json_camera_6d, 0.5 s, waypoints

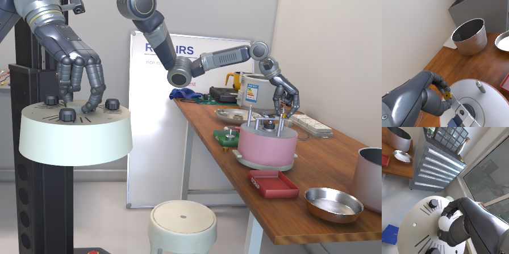R -202 -45 645, -9 96 28, 89 20 -41, 32, tips 14 23 124, 24 69 125, 6 71 125, -10 43 56, -22 42 51. L 327 -49 1257, -9 96 28, -99 -12 10, 15, tips 14 -32 124, 24 -63 125, 7 -62 124, -10 -41 57, -21 -41 52. Base. Camera 460, 9 -96 -28
{"right": {"position": [-0.202, -0.045, 0.645], "rotation": [0.451, -0.210, 0.867, 0.888, 0.204, -0.412], "gripper": 0.032, "thumb": [0.014, 0.023, 0.124], "index": [0.024, 0.069, 0.125], "middle": [0.006, 0.071, 0.125], "ring": [-0.010, 0.043, 0.056], "little": [-0.022, 0.042, 0.051]}, "left": {"position": [0.327, -0.049, 1.257], "rotation": [-0.131, 0.264, -0.956, -0.987, -0.123, 0.101], "gripper": 0.015, "thumb": [0.014, -0.032, 0.124], "index": [0.024, -0.063, 0.125], "middle": [0.007, -0.062, 0.124], "ring": [-0.010, -0.041, 0.057], "little": [-0.021, -0.041, 0.052]}, "base": [0.000, 0.000, 0.000]}

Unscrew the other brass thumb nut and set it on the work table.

{"right": {"position": [-0.202, -0.045, 0.644], "rotation": [0.451, -0.211, 0.867, 0.888, 0.204, -0.412], "gripper": 0.017, "thumb": [0.017, 0.051, 0.116], "index": [0.022, 0.056, 0.121], "middle": [0.006, 0.058, 0.120], "ring": [-0.010, 0.043, 0.056], "little": [-0.021, 0.041, 0.052]}, "left": {"position": [0.328, -0.049, 1.256], "rotation": [0.566, 0.277, -0.776, -0.820, 0.092, -0.565], "gripper": 0.001, "thumb": [0.016, -0.043, 0.121], "index": [0.022, -0.056, 0.123], "middle": [0.006, -0.057, 0.122], "ring": [-0.011, -0.042, 0.056], "little": [-0.021, -0.042, 0.051]}, "base": [0.000, 0.000, 0.000]}
